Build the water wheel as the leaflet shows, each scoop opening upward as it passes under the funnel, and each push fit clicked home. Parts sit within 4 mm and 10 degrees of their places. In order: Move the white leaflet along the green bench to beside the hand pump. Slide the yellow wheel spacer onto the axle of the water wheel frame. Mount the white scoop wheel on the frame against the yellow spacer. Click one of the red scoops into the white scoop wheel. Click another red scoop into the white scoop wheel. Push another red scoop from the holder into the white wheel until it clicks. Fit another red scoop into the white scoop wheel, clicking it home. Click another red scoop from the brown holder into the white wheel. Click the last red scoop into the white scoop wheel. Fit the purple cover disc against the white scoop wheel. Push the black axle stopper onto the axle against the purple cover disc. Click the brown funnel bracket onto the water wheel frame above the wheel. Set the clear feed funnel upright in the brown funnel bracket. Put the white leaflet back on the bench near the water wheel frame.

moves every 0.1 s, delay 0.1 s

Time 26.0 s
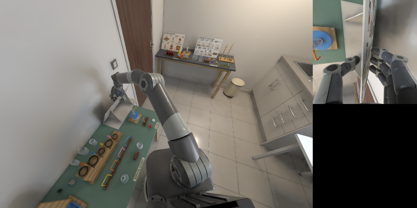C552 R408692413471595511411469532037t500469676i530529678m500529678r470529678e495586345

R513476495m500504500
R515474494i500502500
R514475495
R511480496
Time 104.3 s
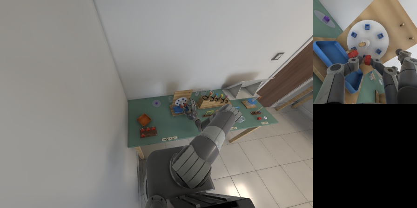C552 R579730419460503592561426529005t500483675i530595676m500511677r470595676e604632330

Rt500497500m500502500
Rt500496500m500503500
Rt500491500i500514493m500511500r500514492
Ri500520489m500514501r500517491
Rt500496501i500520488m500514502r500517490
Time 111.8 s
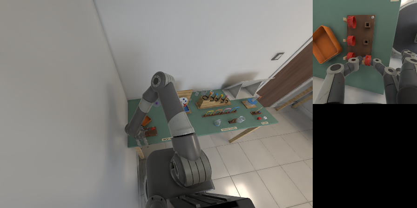C552 R468739341514596525519522404003t500484674i530606671m500510675r470607671e508593353

R501487499i500493504r500496502
R501481499i500494503r500494503
R500477499e508481495
R500476500500499499500i500497501r500495502
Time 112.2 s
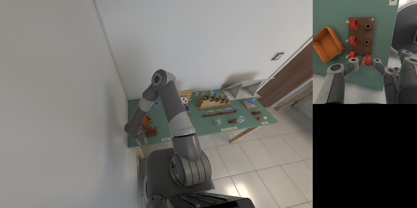C552 R468733341514596525519522404003t500484674i530599674m500510675r470600674e510586351

R501476501500496498500t500523489i500497501r500496501
R502478502501490496500i500496501m500469483r500497501
R504482505502484492500e499486493
R508485509502478489500e498490494
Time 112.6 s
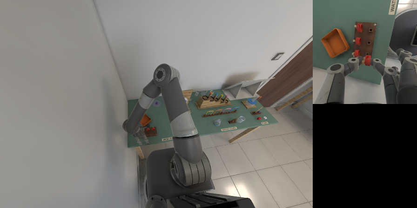C552 R468723342515595528531522407003t500484674i530595676m500510675r470595676e511577347

R513487513502473486500e498491494
R517491516502471484500e498494496
R519494518502471483500e498497498
R521497519501472483500e499500500
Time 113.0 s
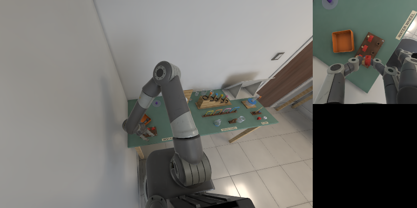C552 R475717348522590538569513429003t500484674i530594676m500510675r470595676e511574346

R522499519501472482500e499502501
R523500518500473481500e499504502
R522501518500474480500e498505502
R523502518500474480500e498506503
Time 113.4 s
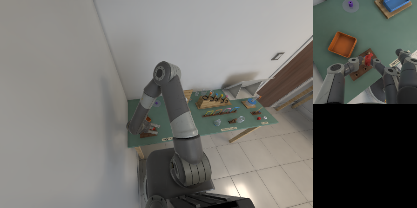C552 R485717357528583549593490464003t500484674i530594676m500510675r470595676e511576346

R524502517499474479500e498506503
R525502516498475478500e498507503
R525503516498475478500e498508503
R525503516498476478500e497508503
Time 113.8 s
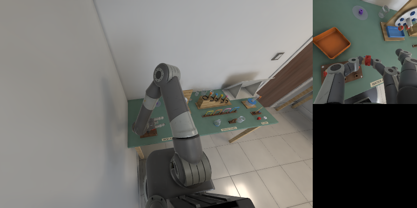C552 R494718364531575558593463498003t500484674i530594676m500510675r470595676e511578347

R525503514498477477500e497509504
R525502513498477476500e497510504
R526502514498477476500
R526502513497478475500
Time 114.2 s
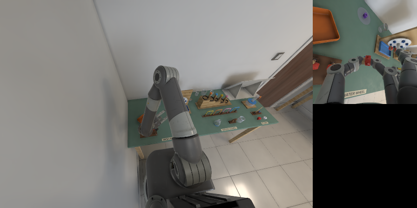C552 R505719371533566567569434531003t500484674i530594676m500510675r470595676e511582349

R526502512497479475500
R526502512497479475500t500523488m500470484e496512504
R527502511497480474500e497514505
R527501511498481474500
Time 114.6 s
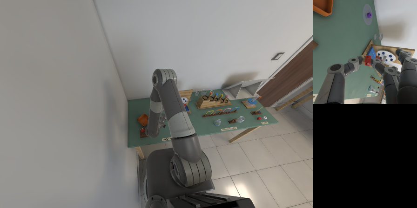C552 R518720377533556576519417552003t500484674i530594676m500510676r470595676e509588351

R526500510498481473500
R526500509498481473500
R526500509498482473500e492519503
R526499509499483472500e493520504
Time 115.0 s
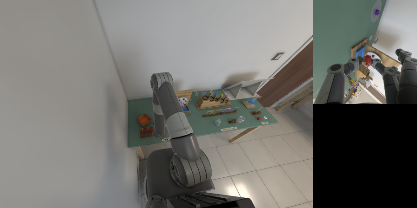C552 R530720382530546584469421554003t500484674i530594676m500510676r470595676e505594352

R527499508499483471500
R526498508499484471500
R525498508500485471500
R526497507500486471500
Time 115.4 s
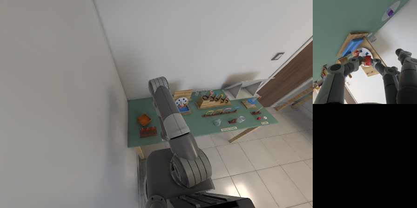C552 R541719386525535590426446541003t500484674i530594676m500510676r470595676e500605353

R525497507501486470500e491531501
R524496508502487469500e494532501
R524496508502488469500
R523496508502489469500
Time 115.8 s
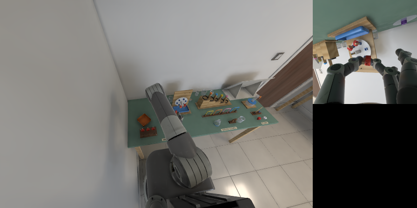C552 R552717390518524595403486522003t500484674i530594676m500510676r470595676e497618353

R521495509503489469500
R519495512504491469500
R516495515505492469500e498531496
R511496517505493471500e499524497
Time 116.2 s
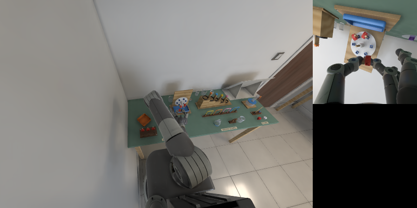C552 R560714395511512599406533507003t500484674i530594676m500510676r470595676e494632352

R507497517504495476500
R503498514503497484500
R500498510503499490500
R500500506502500495500
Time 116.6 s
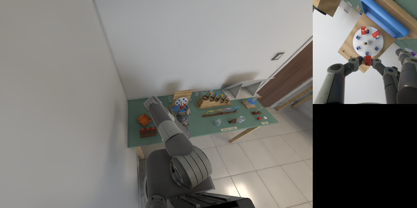C552 R563713401506504600421561503003t500484674i530594676m500510676r470595676e494639350

R500500504501500498500
R500500502500500499500
hold
hold
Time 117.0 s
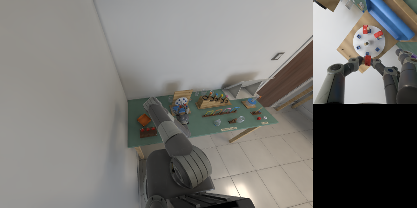C552 R563713403506502600423564504003t500484674i530594676m500510676r470595676e494639350

hold
hold
R499499510498499500500
R497499519497498501500t500524488m500471485
R496499522497498501500
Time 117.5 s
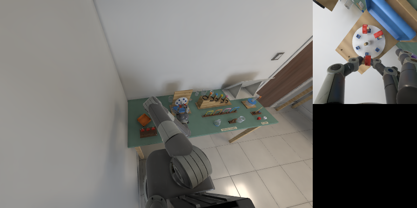C552 R562713407505504600423563501003t500485674i530594676m500510676r470595676e494637351

R496499519497499501500
R497499515
R498499512
R499500510
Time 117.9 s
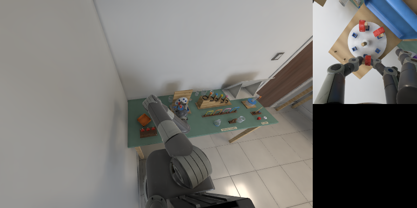C552 R561713414504506600422563499003t500485674i530594676m500511676r470595676e493634351

R499500510e502494502
R498500509e503495502
R499500507e500499500
R498500508
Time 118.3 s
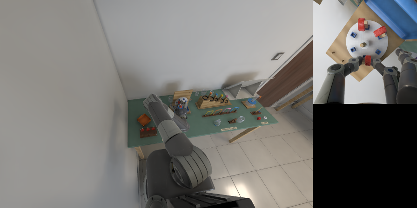C552 R560713417504507600422563499003t500485674i530594676m500510675r470595676e493633352

R498500508
hold
hold
R500500502
R500500498
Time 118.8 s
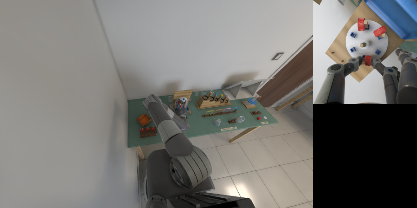C552 R560713418504507600422563499002t500485674i530594676m500510675r470595676e493633352

R500500497
R500500497
hold
R500500499
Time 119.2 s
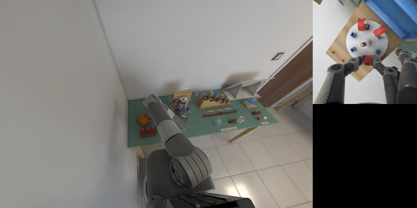C552 R560713416504507600422563499003t500485674i530594676m500511676r470595676e493633351

hold
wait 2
R500500502
R500500504t500518491m500477490
Rt500506497m500492497
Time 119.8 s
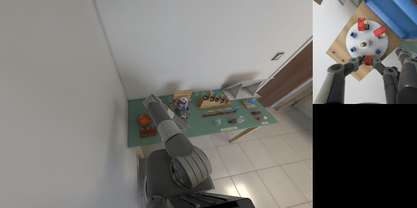C552 R560713417504507600422563499003t500485674i530594676m500511676r470595676e493633351

Rt500499500m500501500
Rt500498500m500502500
R500500501t500498500m500503501
Rt500497500m500505501
Rt500492501i500514493m500512502r500514493
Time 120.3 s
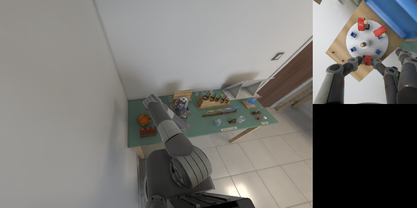C552 R560713417504507600422563499007t500482674i530594676m500512675r470595676e493633351

Rt500492501i500520489m500515503r500520489
Rt500495501m500515503r500522486
Ri500514490m500514504r500516489
R499500501t500495500i500511492m500517503r500511492
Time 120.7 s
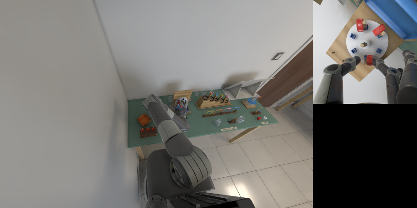C552 R561713417504507600422563499023t500475675i530613666m500520676r470615664e493633351

R498498497t500495500i500509493m500518503r500506495
R496496491i500506495m500518503
R494493481m500514502r500503498
R496490473m500504500r500503497
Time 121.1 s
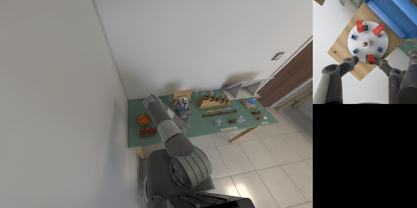C552 R560712414504507600422563499044t500470675i530623658m500537679r470622660e492632350

R496489470498501499500t500506499i500498502m500485497r500501499
R494488472496502497500t500501500i500501500m500495499r500501499e487484495
R485487483491503493500m500494500
R477487495485503489500t500499501m500496501
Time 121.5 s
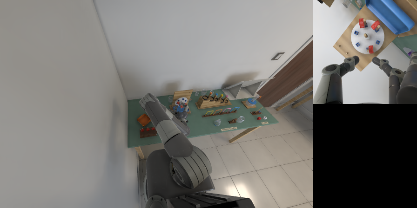C552 R558707402506510599423564498035t500472675i530624658m500531678r470624658e488628349

R473488499482503487500t500509498i500498502m500485496r500497502
R469492498480501487500t500500501i500501499m500497500r500501500
R464496496479498487500m500501500
R460499493477495487500t500496501
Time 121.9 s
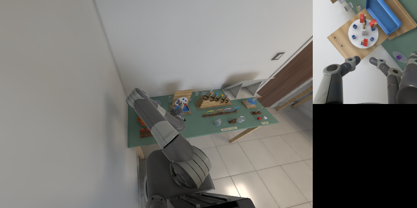C552 R545703401513536592438575479026t500475675i530623658m500524677r470623658e469602333

R456502486475492486500e478447455
R453506480474489486500
R452509472474487486500
R451513466473485486500
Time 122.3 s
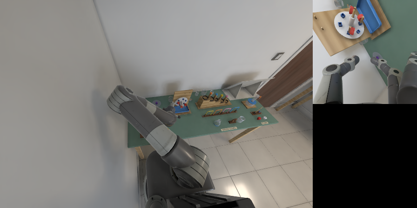C552 R526706393511564576460573445032t500472676i530623658m500527678r470624657e460582313

R452515461474483487500
R455518459476483488500
R459521457477483489500
R462523457478484491500
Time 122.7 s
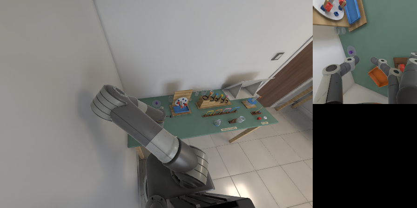C552 R505714375510585551491552415032t500471676i530623658m500527678r470624657e461570302

R469523463481486492500
R476521471484488494500
R484518481487491496500
R491514489491494497500
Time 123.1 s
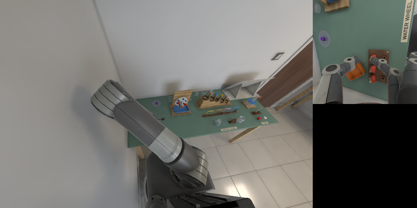C552 R494723360513594530514529405032t500471676i530623658m500527678r470624657e467567307

R496509496494497499500
R498505498496498500500
R500502500
R500501500
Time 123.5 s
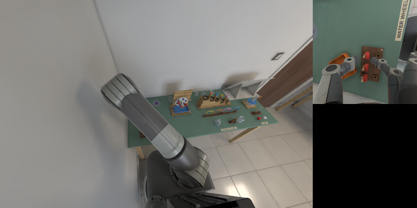C552 R492727358514596524519521404032t500471676i530623658m500527678r470624657e470567311

hold
hold
R501500500
hold
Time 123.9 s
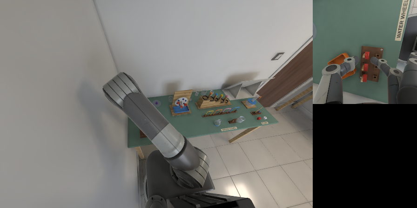C552 R492727357513596523519521404032t500471676i530623658m500527678r470624657e470567312

hold
R500502500
R499510501501500500500
R498518502
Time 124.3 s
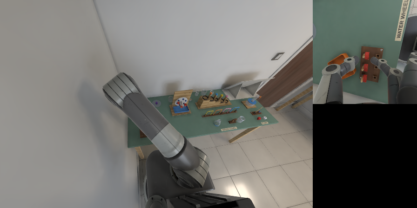C552 R492728358513596524519521404032t500471676i530623658m500527678r470624657e470567312

R498523501
R499522501
R501516501501500500500
R500510501
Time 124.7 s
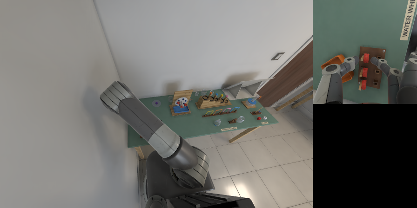C552 R491738358514596525519522404032t500471676i530623658m500527678r470624657e462579313

R500505500
R500503501500500500500t500505500m500497501
Rm500496501
Rt500505500m500495500
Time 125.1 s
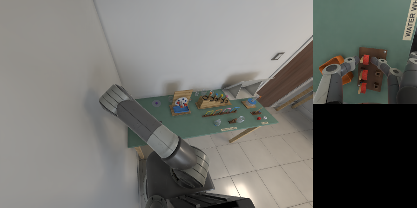C552 R491740359514596525519522404027t500474676i530623658m500525678r470624657e461581313

R500499501t500505500m500494500
Rt500505500m500494500
R500500502t500505500m500495500
R499500502t500501500m500494500
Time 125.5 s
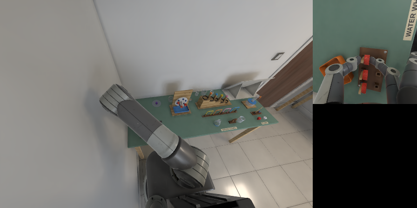C552 R491739359514596525519522404016t500479676i530623658m500518678r470624657e461581313

Rm500494500
R500499501m500494500
Rt500499500m500494500
Rt500506498i500501499m500493497r500500501
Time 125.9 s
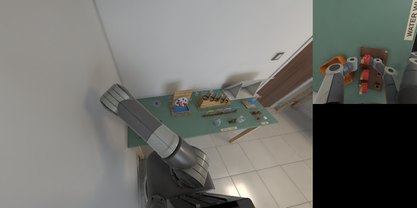C552 R491739360514596525519522404011t500479676i530623658m500513679r470624657e462580314

Rt500515494i500498502m500481490r500494505
Rt500521491i500493505m500475486r500493506
Ri500491507m500476487r500489509
Rt500519492i500491507m500475487r500493505
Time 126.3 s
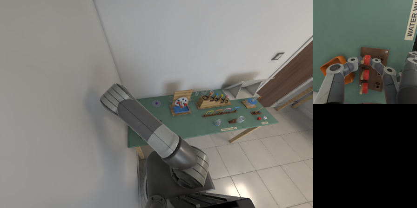C552 R491739360514596525519522404004t500482675i530617664m500509677r470616665e462580314

Ri500495503r500495503
Ri500498501r500498501
R500499500r500501499
R500493499
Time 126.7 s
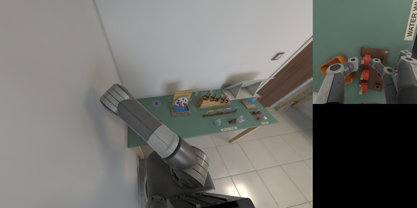C552 R491739360514596525519522404004t500483675i530604673m500509677r470604673e462580314

R501487499
R501481499
R501477499
R502476500501502501500
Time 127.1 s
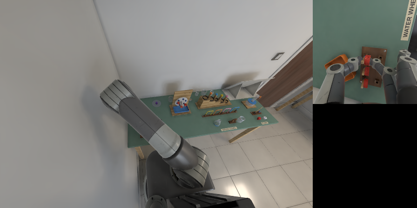C552 R491731359514596525519522404004t500483675i530603673m500509677r470603673e466572312

R505476502502505503500t500520491i500505497m500473485r500505497
R520481508504511507500
R538488515506517511500e520492516
R552494520508521514500t500522490m500470483e528499531
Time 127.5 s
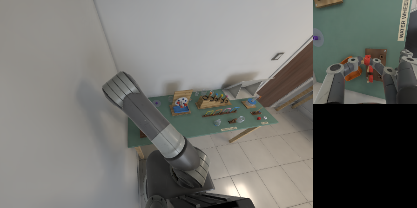C552 R500723363508595529501529404004t500483675i530607671m500509677r470607671e473565314

R559496522508523516500t500524488m500466480e537503541
R562498521508524518500e538509543
R561499519508525519500e535517541
R558500516508525520500e536521539
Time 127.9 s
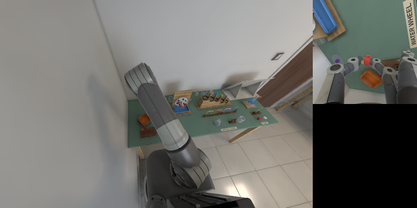C552 R525722372496592540458535416003t500483675i530608670m500509677r470608670e489569331

R554500514507525520500e539523537
R549500512506523520500e541522533
R544499510506522520500e550516529
R539500509505521520500
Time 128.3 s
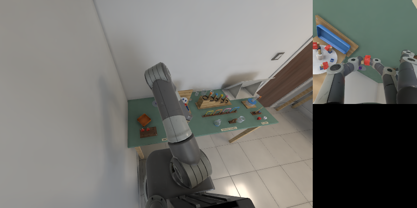C552 R547721378486585551423523441003t500483675i530608670m500509677r470608670e508577346

R537499509505521520500
R536499508505522521500
R534499508506522523500
R533499508506522525500
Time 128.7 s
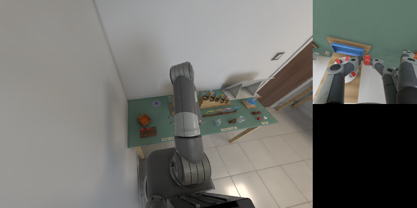C552 R560721382480576562405502468003t500483675i530608670m500509677r470608670e530578350

R531498508506521525500
R527498509506520525500
R524498509507519526500
R522498510507518528500
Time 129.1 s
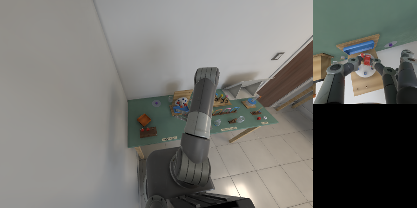C552 R573720386476562575406466498003t500483675i530608670m500509677r470608670e560582349

R519498512508516528500e554521483
R516499515508515529500
R512499519508513530500
R509498523508511528500
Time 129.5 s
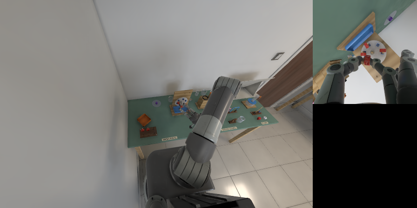C552 R582718393474539588435425513003t500483675i530608670m500509677r470608670e589593339

R504499527507509526500
R500500526506506521500
R498500520504503513500
R497500513502501507500
